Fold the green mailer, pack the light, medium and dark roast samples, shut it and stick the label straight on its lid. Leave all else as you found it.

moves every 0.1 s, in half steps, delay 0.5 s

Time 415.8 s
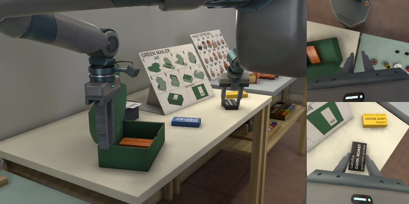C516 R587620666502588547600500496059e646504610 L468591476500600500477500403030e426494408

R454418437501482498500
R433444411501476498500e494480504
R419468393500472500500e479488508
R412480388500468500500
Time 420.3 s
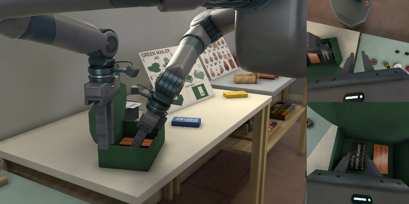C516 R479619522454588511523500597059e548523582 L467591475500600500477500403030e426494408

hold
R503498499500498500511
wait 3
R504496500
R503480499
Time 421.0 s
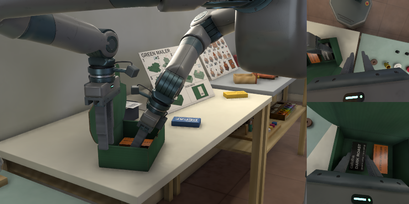C516 R480619523454588511523500597059e548523582 L467591475500600500477500403030e426494408

R502458501
R502428501
R504404500
R505382502500502500500
R515378511499508502500
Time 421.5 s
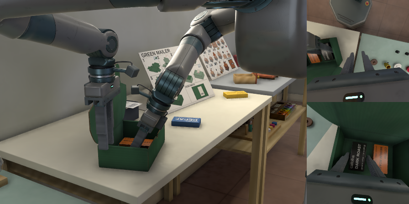C516 R480619523454588511522500597070e548523582 L467591475500600500477500403030e426494408

R537398534495520502500
R564430562490534502500
R587466583488546501500
R598490595488552503500
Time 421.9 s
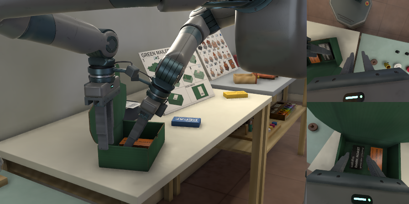C516 R480606523454588511522500597070e548516584 L467591475500600500477500403030e426494408

R603506597488554503500
R601510596488554503500
R602512594488556501500
R601510596488556503500
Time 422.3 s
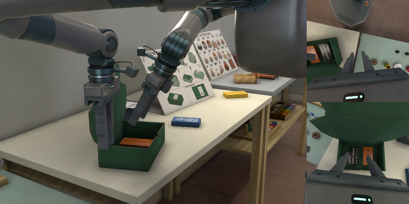C516 R486590529455588514535503594070e552505591 L467591475500600500477500403030e426494408

R603510597488556503500
R605510598488554503500
R606510596488554503500
R604510595488554503500
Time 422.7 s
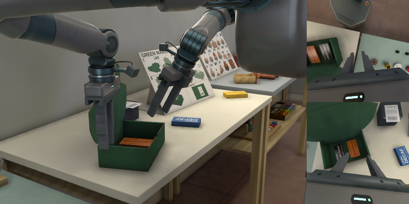C516 R504591546459589521563511577070e570508602 L467591476500600500477500403030e426494408

R604510595488554503500e636492515
R604510595488554501500e634486510
R605510593487554501500e631482502
R603510593488556503500e629480497
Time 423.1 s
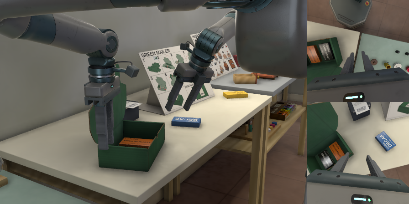C516 R519592561464590526582517555070e592512609 L467591475500600500477500403030e426494407

R603510593488556503500
R603510593488554503500
R603508593488554503500
R604510591488554503500
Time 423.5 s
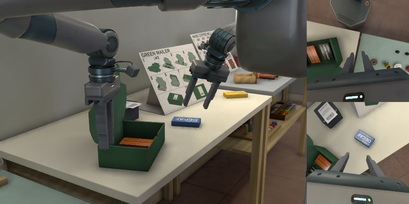C516 R539595579472592529595522521070e616511613 L467591476500600500477500403030e426494408

R603510593488556503500
R603510593488554503500
R601508592488554503500
R602508590488554503500e568474471
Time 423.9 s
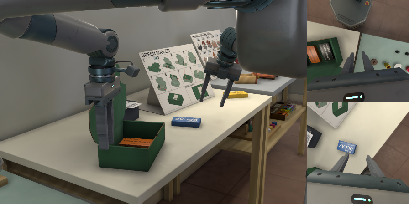C516 R556597595481594530596524487070e639507611 L468591476500600500477500403030e426494408

R603508588486554502500e558474473
R602508590488554503500
R602508590488556503500
R602510590488556503500
